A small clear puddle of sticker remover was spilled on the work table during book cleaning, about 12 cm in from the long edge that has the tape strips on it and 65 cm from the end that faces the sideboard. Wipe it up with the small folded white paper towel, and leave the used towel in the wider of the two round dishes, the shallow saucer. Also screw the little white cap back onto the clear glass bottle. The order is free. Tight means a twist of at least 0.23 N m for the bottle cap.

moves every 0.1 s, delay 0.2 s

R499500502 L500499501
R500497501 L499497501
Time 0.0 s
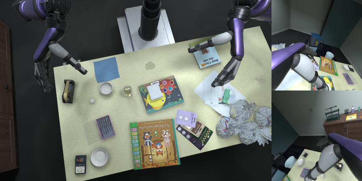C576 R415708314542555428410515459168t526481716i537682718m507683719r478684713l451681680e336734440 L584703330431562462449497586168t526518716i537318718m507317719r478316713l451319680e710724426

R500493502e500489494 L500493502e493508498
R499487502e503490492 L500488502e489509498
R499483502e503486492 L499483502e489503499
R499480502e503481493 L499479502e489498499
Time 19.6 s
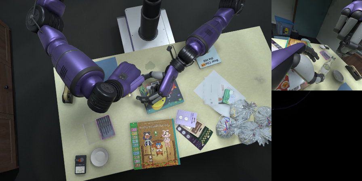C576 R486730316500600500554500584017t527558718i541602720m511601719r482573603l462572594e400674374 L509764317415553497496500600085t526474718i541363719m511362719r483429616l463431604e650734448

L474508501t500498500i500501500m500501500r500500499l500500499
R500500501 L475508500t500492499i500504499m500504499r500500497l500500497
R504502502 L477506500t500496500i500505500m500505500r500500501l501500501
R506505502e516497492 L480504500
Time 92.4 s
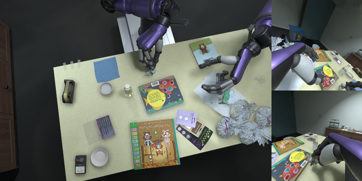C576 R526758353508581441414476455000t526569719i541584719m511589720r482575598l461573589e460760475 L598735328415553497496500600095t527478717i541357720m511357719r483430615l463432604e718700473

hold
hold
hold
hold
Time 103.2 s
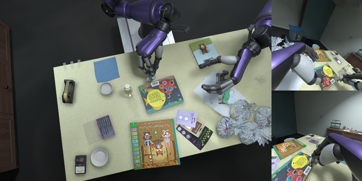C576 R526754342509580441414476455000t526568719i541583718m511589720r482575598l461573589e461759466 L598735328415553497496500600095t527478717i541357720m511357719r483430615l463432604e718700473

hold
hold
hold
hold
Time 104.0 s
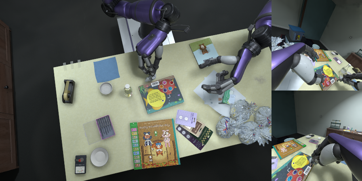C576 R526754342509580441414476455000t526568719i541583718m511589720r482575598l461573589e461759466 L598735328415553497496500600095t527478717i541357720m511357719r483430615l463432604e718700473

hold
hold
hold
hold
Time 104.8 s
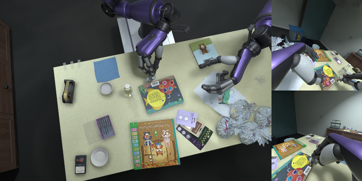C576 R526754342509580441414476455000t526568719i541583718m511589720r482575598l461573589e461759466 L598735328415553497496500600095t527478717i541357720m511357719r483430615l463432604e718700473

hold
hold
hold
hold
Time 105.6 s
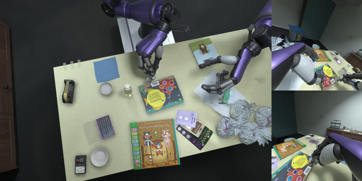C576 R526754342509580441414476455000t526568719i541583718m511589720r482575598l461573589e461759466 L598735328415553497496500600095t527478717i541357720m511357719r483430615l463432604e718700473

hold
hold
hold
hold
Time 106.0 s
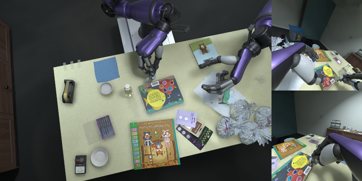C576 R526754342509580441414476455000t526568719i541583718m511589720r482575598l461573589e461759466 L598735328415553497496500600095t527478717i541357720m511357719r483430615l463432604e718700473

hold
hold
hold
hold
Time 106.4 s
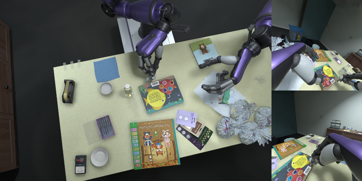C576 R526754342509580441414476455000t526568719i541583718m511589720r482575598l461573589e461759466 L598735328415553497496500600095t527478717i541357720m511357719r483430615l463432604e718700473

hold
hold
hold
hold
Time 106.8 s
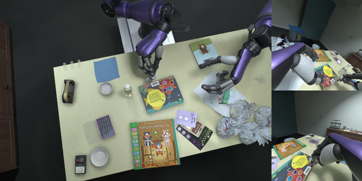C576 R526754342509580441414476455000t526568719i541583718m511589720r482575598l461573589e461759466 L598735328415553497496500600095t527478717i541357720m511357719r483430615l463432604e718700473

hold
hold
hold
hold
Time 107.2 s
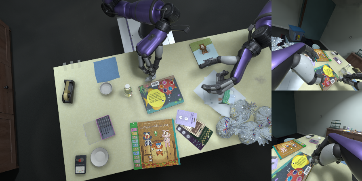C576 R526754342509580441414476455000t526568719i541583718m511589720r482575598l461573589e461759466 L598735328415553497496500600095t527478717i541357720m511357719r483430615l463432604e718700473

hold
hold
hold
hold
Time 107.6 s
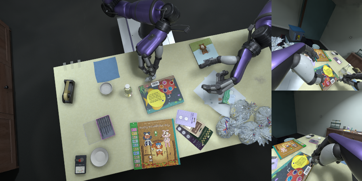C576 R526754342509580441414476455000t526568719i541583718m511589720r482575598l461573589e461759466 L598735328415553497496500600095t527478717i541357720m511357719r483430615l463432604e718700473

hold
R499494492
R499488481
R498482469499499500500t501513496i499499500m499494497
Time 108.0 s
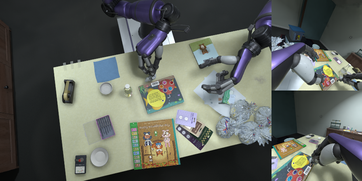C576 R526754341509580441414476455000t526568719i541583718m511589720r482575598l461573589e461759466 L598735328415553497496500600095t527478717i541357720m511357719r483430615l463432604e718700473

R497479463e508492463
R496476459498499500500t501514495e508490458
R495474456498498500500t501516495i499497498m500492496e508488459
R494474454498498500500t502517495i499496498e506487460
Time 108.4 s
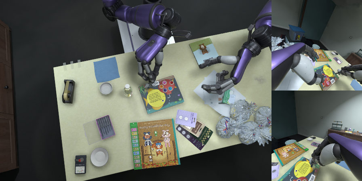C576 R525748329509580441414476455000t526568719i541585719m511589720r482575598l461573589e464757456 L598735328415553496496500600095t527478717i541357720m511357719r483430615l463432604e718700473

R491475455497498499500t502519494i499495498m499491496e502486462
R487479455496498499500t502521493m499490495e497488465
R482483455e492489467
R476487456496499500500e486489471
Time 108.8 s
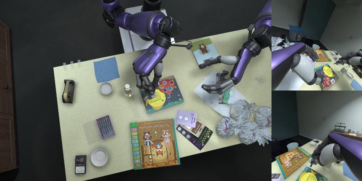C576 R521737306510579440415475453000t526568719i541583718m511589720r482575598l461573589e466752441 L598735328415553496496500600095t527478717i541357720m511357719r483430615l463432604e718700473

R472490457496498500500e472487467
R469495461496498499500e461487466
R465499463496498499500e464489474
R463501464e470492484
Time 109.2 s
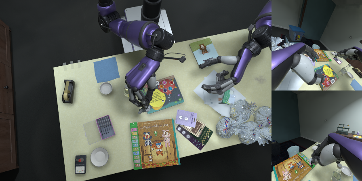C576 R511732287511577438416473452000t526568718i541583718m512589720r482575598l461573589e460747428 L598735328415553496496500600095t527478717i541357720m511357719r483430615l463432604e718700473

R462503466497498500500e473492487
R461504467496499500500e474492488
R459505466496499500500
R460505466e485494492
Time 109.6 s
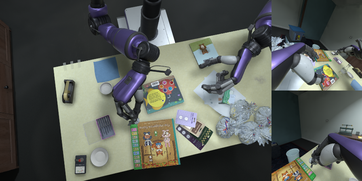C576 R496734270513576436418473450000t526568718i541583718m512589720r482575598l461573589e445744420 L598735328415553496496500600095t527478717i541357720m511357719r483430615l463432604e718700473

R460505467497499499500e489494492
R460505467e486492490
R459505467496500500500e484489487
R460505466496499500500e484488486
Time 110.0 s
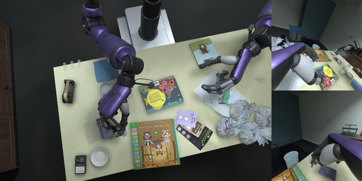C576 R479736255515574435419472449000t526568718i541583718m512589720r482575598l461573589e436742418 L598735328415553496496500600095t527478717i541357720m511357719r483430615l463432604e718700473

R460506467e485487484
R460507468497500500500e488486483
R463511469497500500500e492487484
R468519472497500500500e497489486
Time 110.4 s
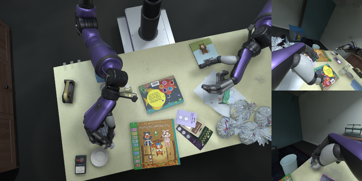C576 R462739239517573433419471448000t526568718i541583718m512589720r482575598l461573589e427737413 L598735328415553496496500600095t527478717i541357720m511357719r483430615l463432604e718700473

R475527476e503491488
R481533481e509494489
R486534485e513496490
R491528490e514496490
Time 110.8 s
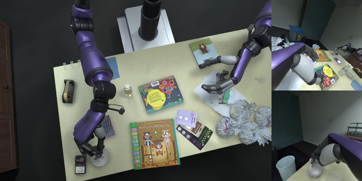C576 R450749226518572433420471447000t526568718i541583718m512589720r482575598l461573589e421733409 L598735328415553496496500600095t527478717i541357720m511357719r483430615l463432604e718700473

R494519494
R496509498
R498503501499501501500
hold
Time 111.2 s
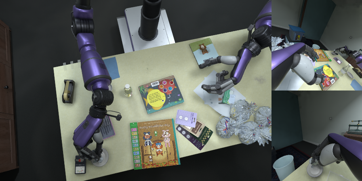C576 R447760221518571432420470448000t526568718i541583718m512589720r482575598l461573589e423732408 L598735328415553496496500600095t527478717i541357720m511357719r483430615l463432604e718700473

Rt501516495i499498499m498492496
Rt501511497i499500500m499495497
hold
hold
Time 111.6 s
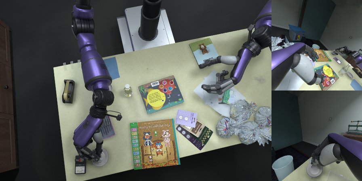C576 R446761221517571431420469449000t526568718i541583718m511589720r482575598l461573589e423733408 L598735328415553497496500600095t527478717i541357720m511357719r483430615l463432604e718700473

Ri500499499
hold
hold
hold
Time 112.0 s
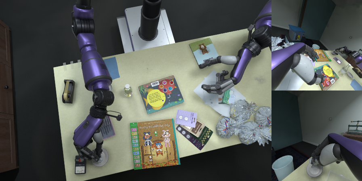C576 R446761221517571431420469449000t526568719i540584719m511589720r482575598l461573589e423733408 L598735328415553497496500600095t527478717i541357720m511357719r483430615l463432604e718700473

hold
hold
hold
hold
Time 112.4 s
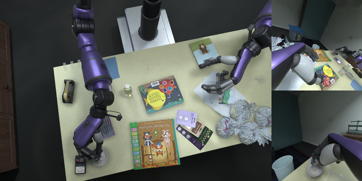C576 R446761221517571431420469449000t526568719i540583718m511589720r482575598l461573589e423733408 L598735328415553497496500600095t527478717i541357720m511357719r483430615l463432604e718700473

hold
hold
hold
hold
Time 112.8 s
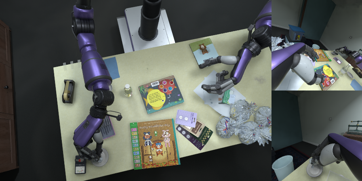C576 R446761221517571431420469449000t526568719i540583718m511589720r482575598l461573589e423733408 L598735328415553497496500600095t527478717i541357720m511357719r483430615l463432604e718700473

hold
hold
hold
hold
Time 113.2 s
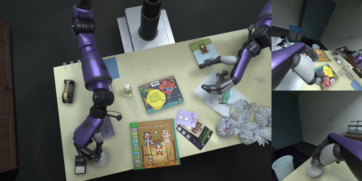C576 R446761221517571431420469449000t526568719i540583718m511589720r482575598l461573589e423733408 L598735328415553497496500600095t527478717i541357720m511357719r483430615l463432604e718700473

hold
hold
hold
hold
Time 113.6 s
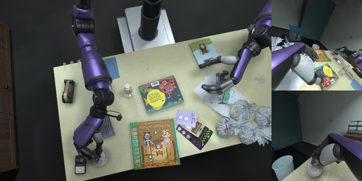C576 R446761221517571431420469449000t526568719i540583718m511589720r482575598l461573589e423733408 L598735328415553497496500600095t527478717i541357720m511357719r483430615l463432604e718700473

hold
hold
hold
hold
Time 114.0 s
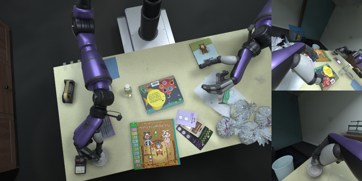C576 R446761221517571431420469449000t526568719i540583718m511589720r482575598l461573589e423733408 L598735328415553497496500600095t527478717i541357720m511357719r483430615l463432604e718700473

hold
hold
hold
hold
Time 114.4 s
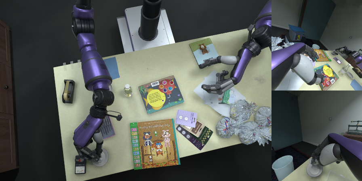C576 R446761221517571431420469449000t526568719i540583718m511589720r482575598l461573589e423733408 L598735328415553497496500600095t527478717i541357720m511357719r483430615l463432604e718700473

hold
hold
hold
hold
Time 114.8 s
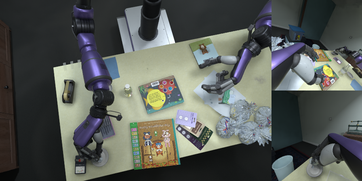C576 R446761221517571431420469449000t526568719i540583718m511589720r482575598l461573589e423733408 L598735328415553497496500600095t527478717i541357720m511357719r483430615l463432604e718700473

hold
hold
hold
hold
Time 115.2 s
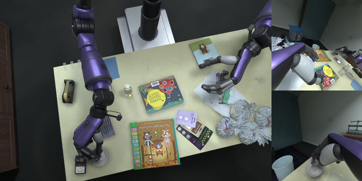C576 R446761221517571431420469449000t526568719i540583718m511589720r482575598l461573589e423733408 L598735328415553497496500600095t527478717i541357720m511357719r483430615l463432604e718700473

hold
hold
hold
hold
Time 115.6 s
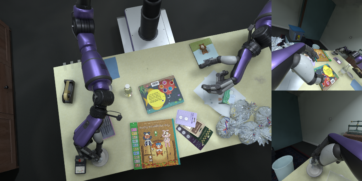C576 R446761221517571431420469449000t526568719i540583718m511589720r482575598l461573589e423733408 L598735328415553497496500600095t527478717i541357720m511357719r483430615l463432604e718700473

hold
hold
hold
hold
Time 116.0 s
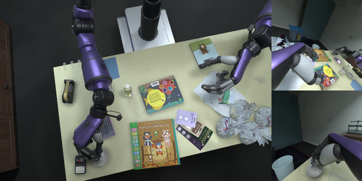C576 R446761221517571431420469449000t526568719i540583718m511589720r482575598l461573589e423733408 L598735328415553497496500600095t527478717i541357720m511357719r483430615l463432604e718700473

hold
hold
hold
hold
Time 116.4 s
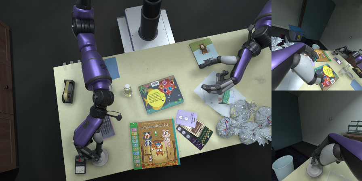C576 R446761221517571431420469449000t526568719i540583718m511589720r482575598l461573589e423733408 L598735328415553497496500600095t527478717i541357720m511357719r483430615l463432604e718700473

hold
hold
hold
hold
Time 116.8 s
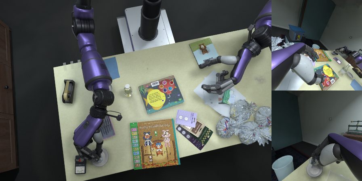C576 R446761221517571431420469449000t526568719i540583718m511589720r482575598l461573589e423733408 L598735328415553497496500600095t527478717i541357720m511357719r483430615l463432604e718700473

hold
hold
hold
hold
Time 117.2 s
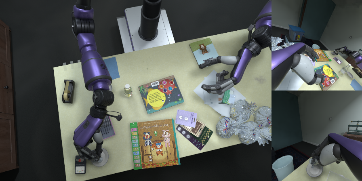C576 R446761221517571431420469449000t526568719i540583718m511589720r482575598l461573589e423733408 L598735328415553497496500600095t527478717i541357720m511357719r483430615l463432604e718700473

hold
hold
hold
hold
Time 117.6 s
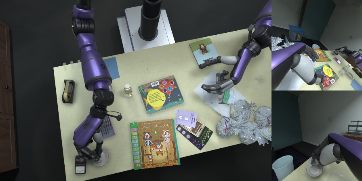C576 R446761221517571431420469449000t526568719i540583718m511589720r482575598l461573589e423733408 L598735328415553497496500600095t527478717i541357720m511357719r483430615l463432604e718700473

hold
hold
hold
hold
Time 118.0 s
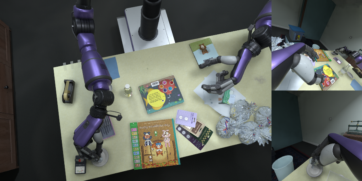C576 R446761221517571431420469449000t526568719i540583718m511589720r482575598l461573589e423733408 L598735328415553497496500600095t527478717i541357720m511357719r483430615l463432604e718700473

hold
hold
hold
hold
